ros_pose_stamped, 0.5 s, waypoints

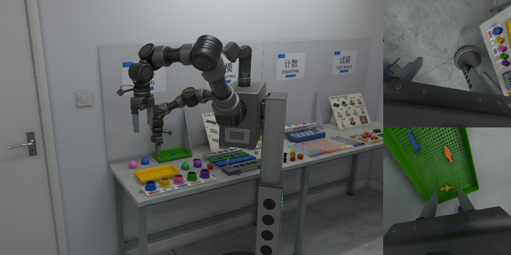R 657 -288 853, 0 0 -100, -59 80 0, 45. L 357 523 1287, 0 0 -100, 0 -100 0, 110. Base. Camera -229 1710 1660, 30 -91 -28, -95 -31 0
right_pose: {position: {x: 0.6573, y: -0.2880, z: 0.8531}, orientation: {x: 0.312, y: -0.950, z: -0.002, w: 0.000}}
right_gripper: {position: 0.0450}
left_pose: {position: {x: 0.3572, y: 0.5226, z: 1.2868}, orientation: {x: 1.000, y: 0.000, z: 0.000, w: 0.000}}
left_gripper: {position: 0.1100}
base: {forward: 0.0000, left: 0.0000, turn_left: 0.000}

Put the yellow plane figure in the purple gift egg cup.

right_pose: {position: {x: 0.6567, y: -0.2887, z: 0.8188}, orientation: {x: 0.313, y: -0.950, z: -0.001, w: 0.000}}
left_pose: {position: {x: 0.3574, y: 0.5228, z: 1.2867}, orientation: {x: 1.000, y: 0.000, z: 0.001, w: 0.000}}
